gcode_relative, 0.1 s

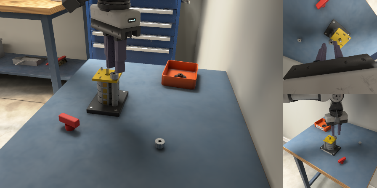R 698 -302 120, 0 0 -100, -44 90 0, 24. Camera 627 -784 322, 23 84 -49, 97 -25 3

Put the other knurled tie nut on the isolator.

G91 G1 X5.4 Y-13.5 Z-2.2 A0.0 B0.0 C8.3 S33.9
